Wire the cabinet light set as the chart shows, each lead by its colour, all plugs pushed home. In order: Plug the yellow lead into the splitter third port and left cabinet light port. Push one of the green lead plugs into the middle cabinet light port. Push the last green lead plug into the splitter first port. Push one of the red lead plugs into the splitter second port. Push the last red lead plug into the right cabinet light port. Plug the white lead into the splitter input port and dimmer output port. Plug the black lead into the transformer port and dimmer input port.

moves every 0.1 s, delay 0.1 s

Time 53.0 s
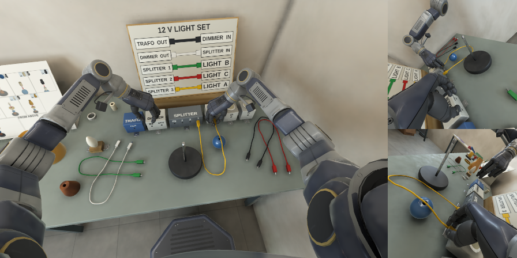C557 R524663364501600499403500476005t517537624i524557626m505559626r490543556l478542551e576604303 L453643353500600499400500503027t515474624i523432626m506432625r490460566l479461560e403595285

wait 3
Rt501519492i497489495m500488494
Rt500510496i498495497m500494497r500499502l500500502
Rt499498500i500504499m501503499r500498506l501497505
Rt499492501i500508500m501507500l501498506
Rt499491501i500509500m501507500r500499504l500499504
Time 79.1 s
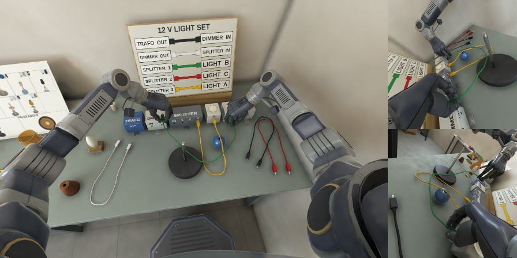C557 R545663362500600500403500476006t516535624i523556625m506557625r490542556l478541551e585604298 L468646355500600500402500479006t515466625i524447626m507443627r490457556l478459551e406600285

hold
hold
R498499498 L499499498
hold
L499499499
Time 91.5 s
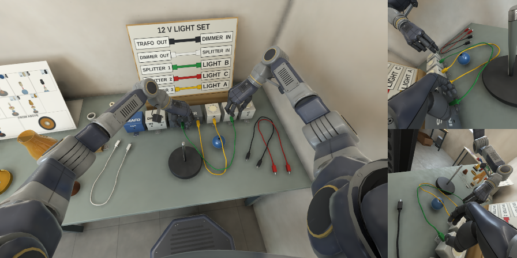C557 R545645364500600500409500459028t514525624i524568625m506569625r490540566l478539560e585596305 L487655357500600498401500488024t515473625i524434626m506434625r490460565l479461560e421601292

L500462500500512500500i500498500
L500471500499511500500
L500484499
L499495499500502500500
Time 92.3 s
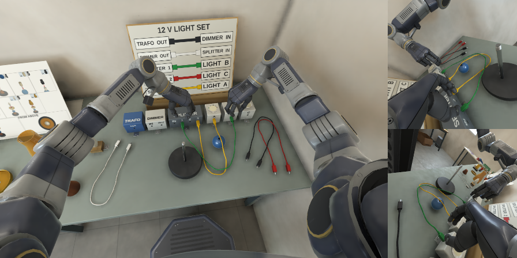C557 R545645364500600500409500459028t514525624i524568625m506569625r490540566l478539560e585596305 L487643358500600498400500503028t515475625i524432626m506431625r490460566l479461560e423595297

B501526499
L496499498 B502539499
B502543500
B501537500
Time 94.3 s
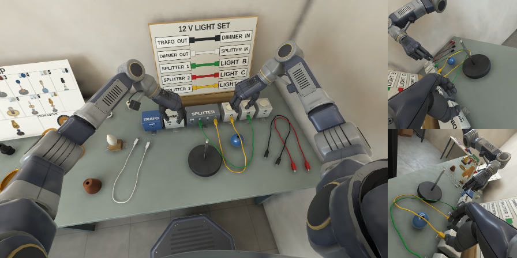C557 R549635361500600500401500483028t514525624i524568625m506569625r490540566l478539560e591598298 L476642351499600499400500508028t515475625i524432626m506431625r490460566l479461560e416598292

R518484487500527500500e517512470 L458500476500506500500
R518490486500527500500e513513469 L458500476500506500500
R518494486500527500500e509515468 L460500476500506500500
R518497486500527500500 L466500479500505500500
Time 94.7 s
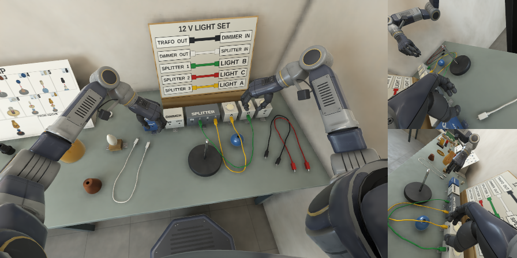C557 R558629355500600501404500529028t514525624i524568625m506569625r490540566l478539560e600606281 L456643340500600500402500519028t515475625i524432626m506431625r490460566l479461560e401602279

R518499485500527501500 L475499485500504500500
R518499486500527501500 L487499492
R519499486499527500500 L496500497
R519500486499527500500
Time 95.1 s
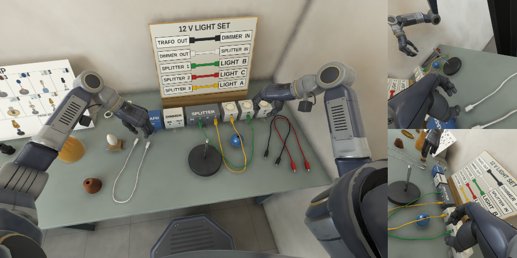C557 R565628350499600501421499562028t514525624i524568625m506569625r490540566l478539560e599612270 L449642336500600500403500522028t515475625i524432626m506431625r490460566l479461560e399603275

R518500486500527500500e493513475
R518500485500527499500
R518499485500526499500
R518499485500526500500
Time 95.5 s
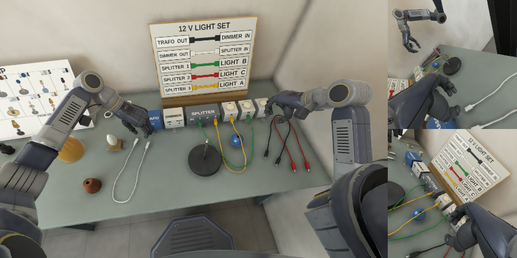C557 R575628343500600501458499591028t514525624i524568625m506569625r490540566l478539560e594620256 L449642336500600500402500522028t515475625i524432626m506431625r490460566l479461560e399602275

R518500486499527500500
R518500486499527500500
R518500486500527500500
R519500485500527500500e485508490
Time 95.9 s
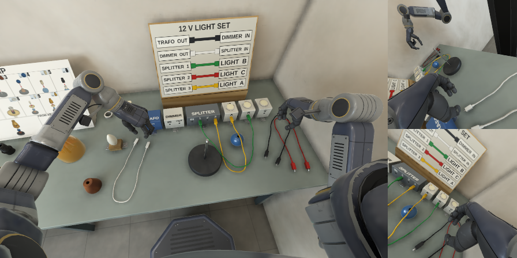C557 R583628337499600500498500600028t514525624i524568625m506569625r490540566l478539560e586625250 L449642336500600500402500522028t515475625i524432626m506431625r490460566l479461560e399602275

R519499485500527500500e488506493
R518499486500527499500e488505496
R518500486499526499500
R519500486499526500500
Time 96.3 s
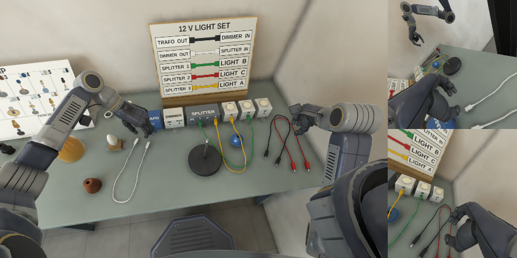C557 R590628332500600501534499594028t514525624i524568625m506569625r490540566l478539560e581628248 L449642336500600500402500522028t515475625i524432626m506431625r490460566l479461560e399602275

R519500485500527500500
R518500485500527500500
R518500486500527500500
R518501486500527500500e502499503
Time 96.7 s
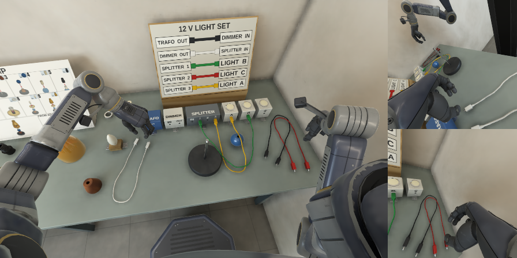C557 R599628325499600501569500572028t514525624i524568625m506569625r490540566l478539560e576630248 L449643336500600500402500522028t515475625i524432626m506431625r490460566l479461560e399602275

R519504486499527500500
R519510486499527500500
R518518486500526500500
R517529487500526500500
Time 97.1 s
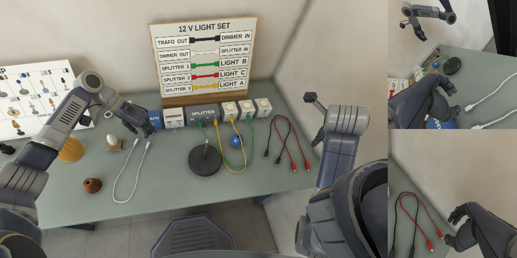C557 R608633319499600501594500533028t514525624i524568625m506569625r490540566l478539560e574631249 L449643336500600500402500522028t515475625i524432626m506431625r490460566l479461560e399602275

R515539488499525499500e470508498
R512547490499520499500e466508496
R509550492500516500500
R507542494500512500500
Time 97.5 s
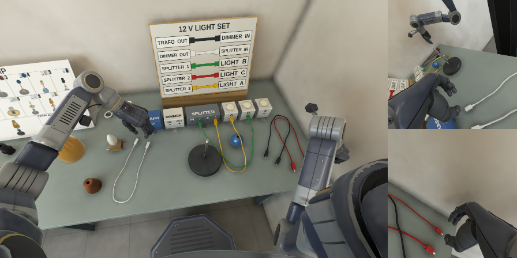C557 R613650315500600500600500504028t514525624i524568625m506569625r490540566l478539560e563633248 L449643336500600500402500522028t515475625i524432626m506431625r490460566l479461560e399602275

R505531496500508499500
R502517497
R500505498500501500500
R500500499
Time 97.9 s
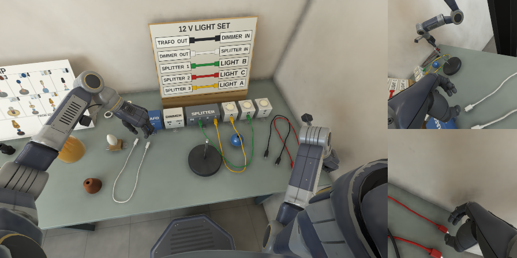C557 R615662314500600500600500494028t514525624i524568625m506569625r490540566l478539560e556634246 L449643336500600500402500522028t515475625i524432626m506431625r490460566l479461560e399602275

hold
hold
R502507504501501500500
R504515509t501502500i500498500m500497500
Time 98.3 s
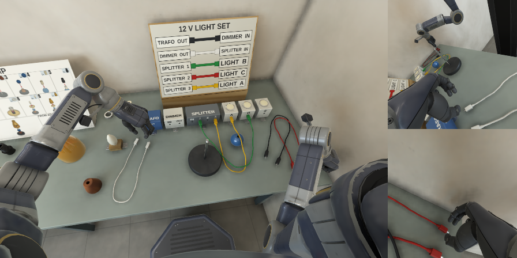C557 R615662314500600500600500493028t514525624i524568625m506569625r490540566l478539560e557634247 L449643336500600500402500522028t515475625i524432626m506431625r490460566l479461560e399602275

R503517508t501504500i500499500m500498500l501500499
R502515505t500502500i500498500m500498500l501500500
R501511502t500504500m500498500l500500499
R500506500t500501500i500498500m500497500l500501500
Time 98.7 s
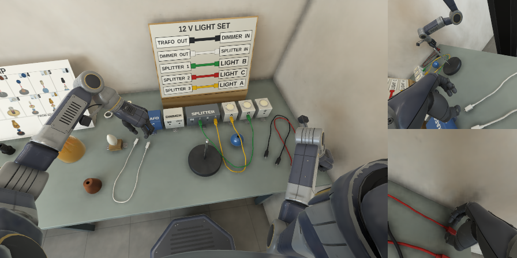C557 R616670317500600500600500493023t515528624i524567625m506566625r490540566l479539560e559634247 L449643336500600500402500522028t515475625i524432626m506431625r490460566l479461560e399602275

R499503499t500503500i500496500m500495500
Rt500503500m500495500
Ri500496500m500495500
Rt500503500i500496500m500495500
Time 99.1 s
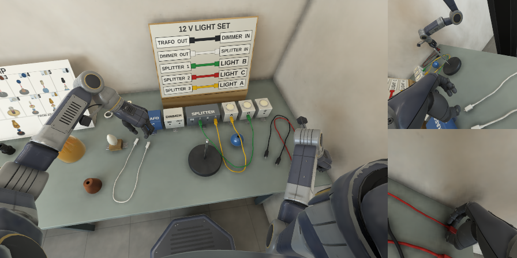C557 R616671317500600501600500493016t515531624i524563625m506561625r490540566l479540559e559634247 L449643336500600500402500522028t515475625i524432626m506431625r490460566l479461560e399602275

Rt500503500i500496500m500495500
Rt500503500i500496500m500495500
Rt500499500i500496500m500501500
R500500499i500496500
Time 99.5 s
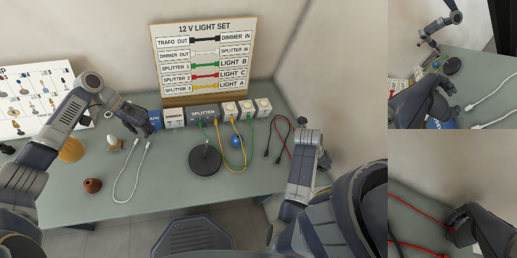C557 R616671317500600501600500493010t515532624i524558625m506557626r490540566l479540559e559634247 L449643336500600500402500522028t515475625i524432626m506431625r490460566l479461560e399602275

Ri500495500
Ri500495500
Ri500495500
Rt500506499i499498499m500497499
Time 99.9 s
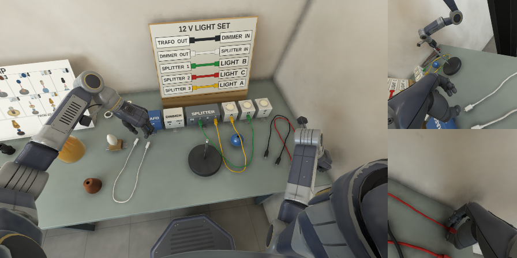C557 R617671317500600501600500493011t515531624i524554626m506559625r490540566l479540559e559634247 L449643336500600500402500522028t515475625i524432626m506431625r490460566l479461560e399602275

Rt501513497i498497498m500494498r500500497l500500498
R500499500t502517495i498495497m500492497
R500492499i498494497r500500497l501500497
R500482499t501515495i498492497m499492497r500500497
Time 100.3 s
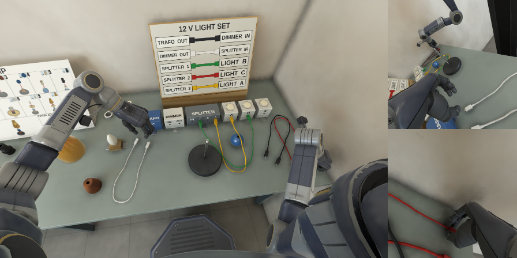C557 R616670317500600501600500493007t515534624i524554625m507557625r490540563l478540558e559634247 L449643336500600500402500522028t515475625i524432626m506431625r490460566l479461560e399602275

R499472501500498499500t501515495r500500497l501501498
R498463503500496498500r500500497l500500498e518497503
R496456507500491496500r500500497l500500498e521496504
R494452512500486493500e521496506
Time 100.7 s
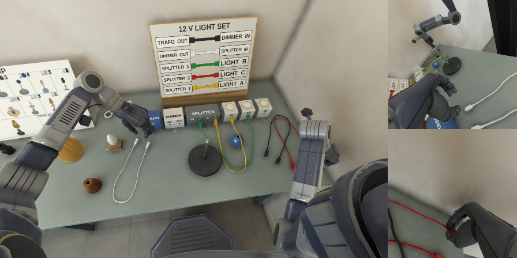C557 R616657319502600501600498497006t515534624i523554625m506557625r490540560l479540555e563633248 L449643336500600500402500522028t515475625i524432626m506431625r490460566l479461560e399602275

R492450514500485492500r500501497l500501498e522495508
R492450514501485492500e524492510
R492450514502484492500e525491511
R492450512502485492500r500501499l500501498e526490513
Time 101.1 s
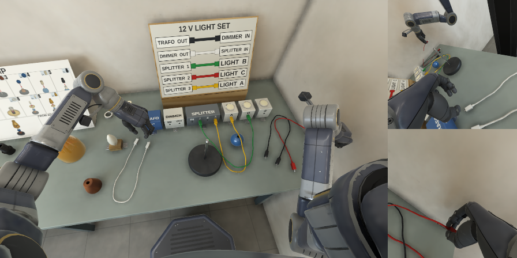C557 R613635325514599503597485520006t515534624i523554625m506557625r490541557l478541553e573631251 L449643336500600500402500522028t515475625i524432626m506431625r490460566l479461560e399602275

R493450510503486491500e526488514
R494449510504486490500e526487514
R494449508505487489500r499501499e524486513
R494449506506488488500e522486512
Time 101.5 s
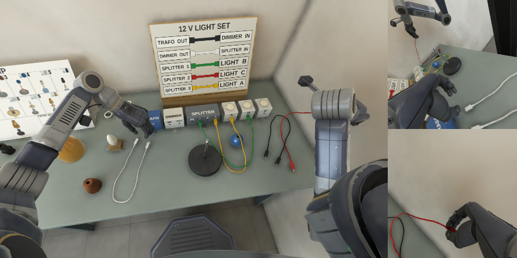C557 R610609331529595514585468541006t515534624i523554625m506557625r490542557l478542551e587624259 L449643336500600500402500522028t515475625i524432626m506431625r490460566l479461560e399602275

R495449504508489487500e520486510
R496449502509490486500e519486508
R497449501510491485500e518486507
R497449501511491485500e517486505
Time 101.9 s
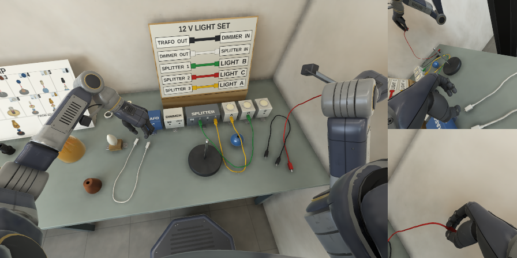C557 R609586334545584531569445548006t515534624i523554625m506557625r490542556l478542551e595618262 L449643336500600500402500522028t515475625i524432626m506431625r490460566l479461560e399602275

R497449500511491486500e515486503
R497449500512491487500e514486502
R497450500513491487500e514487500
R498450500513491487500e514487498
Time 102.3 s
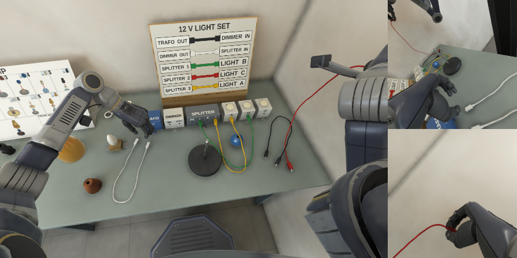C557 R608566335554568549551427546006t515534624i523554625m506557625r490542556l478542551e600613263 L449643336500600500402500522028t515475625i524432626m506431625r490460566l479461560e399602275

R498449500513491487500e512488497
R498449500514491487500e510489497
R499450501514491488500e510490496
R499452501514491489500e509490496
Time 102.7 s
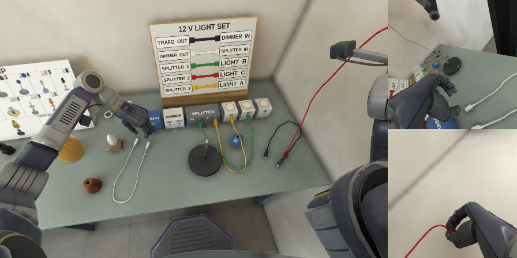C557 R607543337557546568529411535006t515534624i523554625m506557625r490542556l478542551e606607263 L449643336500600500402500522028t515475625i524432626m506431625r490460566l479461560e399602275

R499460500512493491500e506493497
R499471499510495494500e503496499
R499483499506497497500
hold
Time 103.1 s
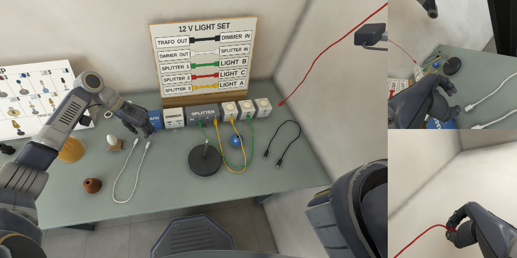C557 R607527338554527580516404522006t515534624i523554625m506557625r490542556l478542551e610603261 L449643336500600500402500522028t515475625i524432626m506431625r490460566l479461560e399602275

hold
hold
hold
hold
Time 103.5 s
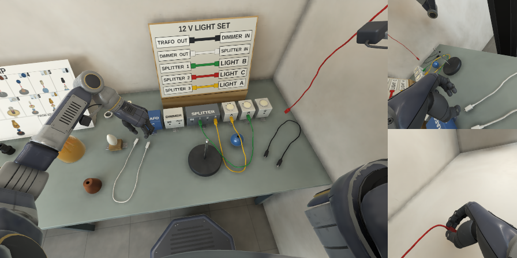C557 R607526338554527580515404522006t515534624i523554625m506557625r490542556l478542551e610602261 L449643336500600500402500522028t515475625i524432626m506431625r490460566l479461560e399602275

hold
hold
hold
hold
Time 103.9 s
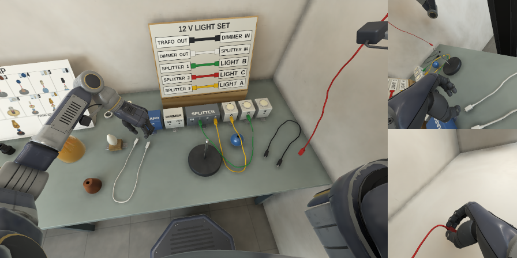C557 R607526338554527580515404522006t515534624i523554625m506557625r490542556l478542551e610602261 L449643336500600500402500522028t515475625i524432626m506431625r490460566l479461560e399602275

hold
hold
hold
hold
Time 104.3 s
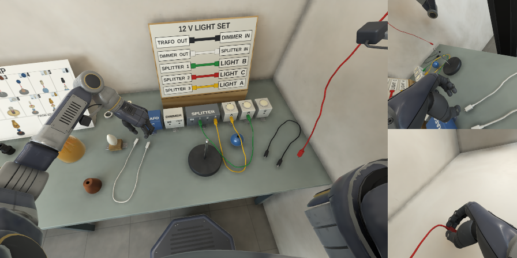C557 R607526338554527580515404522006t515534624i523554625m506557625r490542556l478542551e610602261 L449643336500600500402500522028t515475625i524432626m506431625r490460566l479461560e399602275

hold
hold
hold
hold
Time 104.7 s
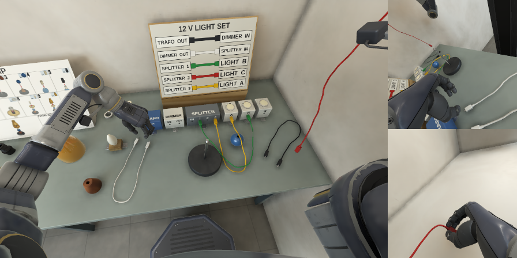C557 R607526338554527580515404522006t515534624i523554625m506557625r490542556l478542551e610602261 L449643336500600500402500522028t515475625i524432626m506431625r490460566l479461560e399602275

hold
hold
hold
hold
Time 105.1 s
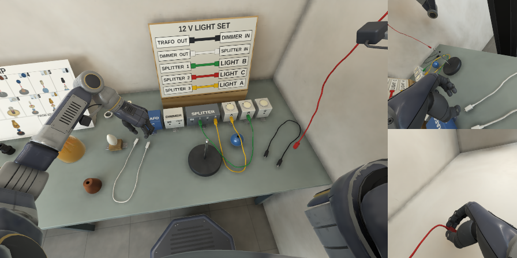C557 R607526338554527580515404522006t515534624i523554625m506557625r490542556l478542551e610602261 L449643336500600500402500522028t515475625i524432626m506431625r490460566l479461560e399602275

hold
hold
hold
hold
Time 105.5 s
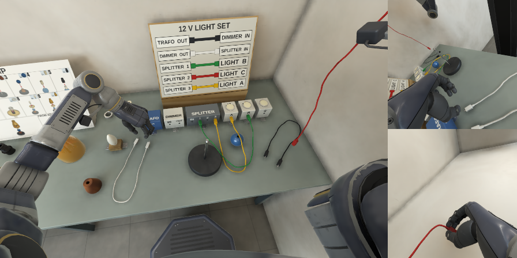C557 R607526338554527580515404522006t515534624i523554625m506557625r490542556l478542551e610602261 L449643336500600500402500522028t515475625i524432626m506431625r490460566l479461560e399602275

hold
hold
hold
hold
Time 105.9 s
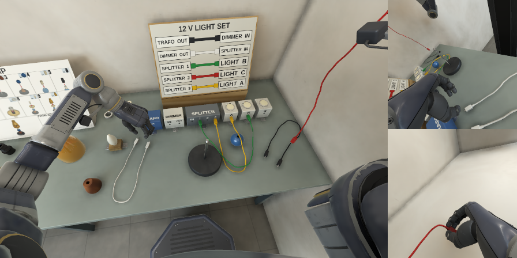C557 R607526338554527580515404522006t515534624i523554625m506557625r490542556l478542551e610602261 L449643336500600500402500522028t515475625i524432626m506431625r490460566l479461560e399602275

hold
hold
hold
hold
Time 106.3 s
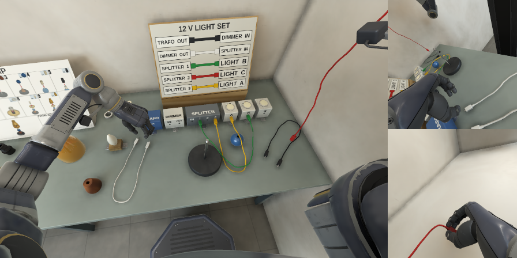C557 R607526338554527580515404522006t515534624i523554625m506557625r490542556l478542551e610602261 L449643336500600500402500522028t515475625i524432626m506431625r490460566l479461560e399602275

hold
hold
hold
hold
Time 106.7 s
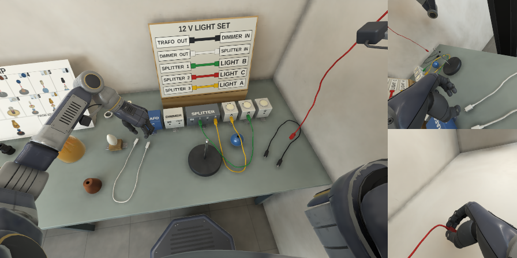C557 R607526338554527580515404522006t515534624i523554625m506557625r490542556l478542551e610602261 L449643336500600500402500522028t515475625i524432626m506431625r490460566l479461560e399602275

hold
hold
hold
hold
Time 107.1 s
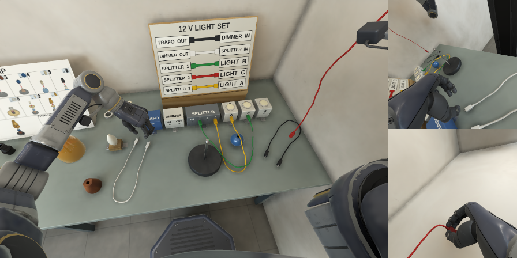C557 R607526338554527580515404522006t515534624i523554625m506557625r490542556l478542551e610602261 L449643336500600500402500522028t515475625i524432626m506431625r490460566l479461560e399602275

hold
hold
hold
hold
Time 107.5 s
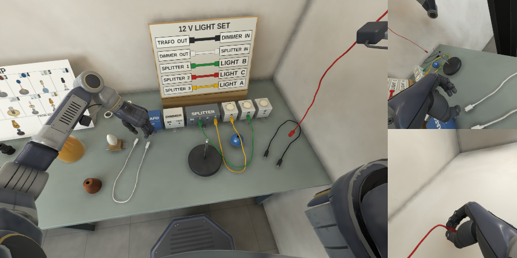C557 R607526338554527580515404522006t515534624i523554625m506557625r490542556l478542551e610602261 L449643336500600500402500522028t515475625i524432626m506431625r490460566l479461560e399602275

hold
hold
hold
hold
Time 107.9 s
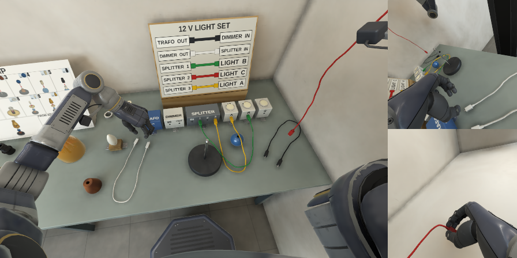C557 R607526338554527580515404522006t515534624i523554625m506557625r490542556l478542551e610602261 L449643336500600500402500522028t515475625i524432626m506431625r490460566l479461560e399602275

hold
hold
hold
hold
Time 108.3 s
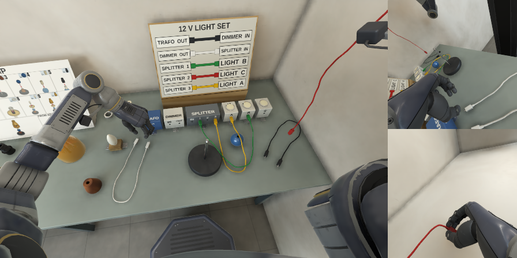C557 R607526338554527580515404522006t515534624i523554625m506557625r490542556l478542551e610602261 L449643336500600500402500522028t515475625i524432626m506431625r490460566l479461560e399602275

hold
hold
hold
hold
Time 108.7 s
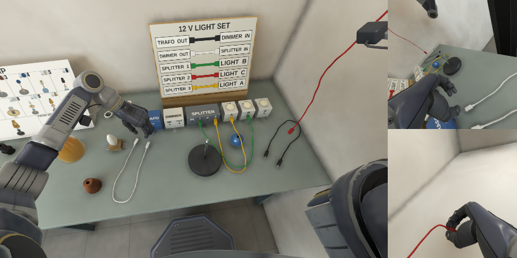C557 R607526338554527580515404522006t515534624i523554625m506557625r490542556l478542551e610602261 L449643336500600500402500522028t515475625i524432626m506431625r490460566l479461560e399602275

hold
hold
hold
hold
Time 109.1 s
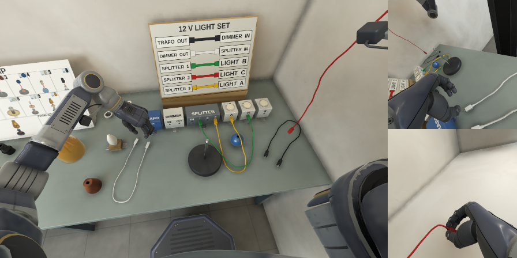C557 R607526338554527580515404522006t515534624i523554625m506557625r490542556l478542551e610602261 L449643336500600500402500522028t515475625i524432626m506431625r490460566l479461560e399602275

hold
hold
hold
hold
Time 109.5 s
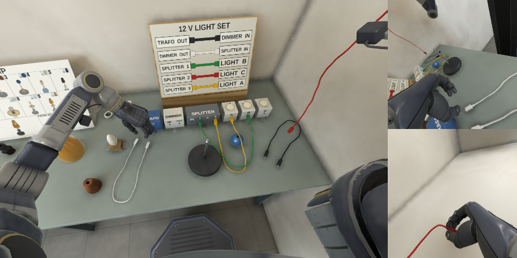C557 R607526338554527580515404522006t515534624i523554625m506557625r490542556l478542551e610602261 L449643336500600500402500522028t515475625i524432626m506431625r490460566l479461560e399602275

hold
hold
hold
hold
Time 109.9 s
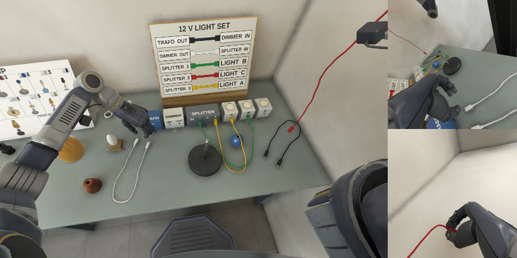C557 R607526338554527580515404522006t515534624i523554625m506557625r490542556l478542551e610602261 L449643336500600500402500522028t515475625i524432626m506431625r490460566l479461560e399602275

hold
hold
R486498500 L494492498500495500500
R470498503 L487484496500490500500
